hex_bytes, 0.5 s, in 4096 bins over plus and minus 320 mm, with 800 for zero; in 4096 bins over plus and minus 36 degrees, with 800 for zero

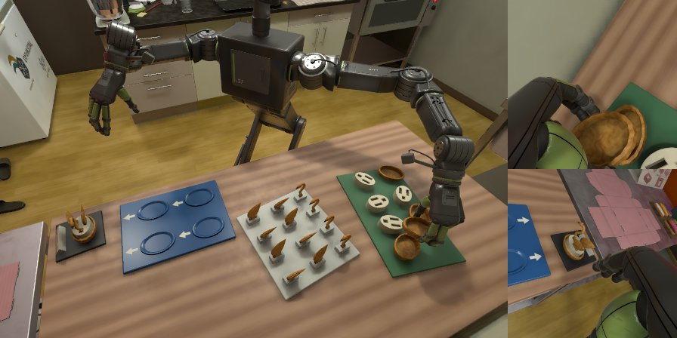R -379 477 632, 0 100 0, -47 0 -88, 96, tips 15 -12 123, 21 106 124, 4 106 125, -13 107 122, -28 104 102. L 464 628 372, 0 100 -2, 13 2 99, 59, tips 16 -6 125, 23 -80 126, 6 -82 125, -10 -41 56, -22 -42 51. Base. Camera 728, 1 73 68, 100 -2 0

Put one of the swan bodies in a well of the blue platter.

800800800800800800000800800800800800800800800800800800800800800800B5E85177F7F7805DC48938008008008008008008008008008037F17F6800800800800800800
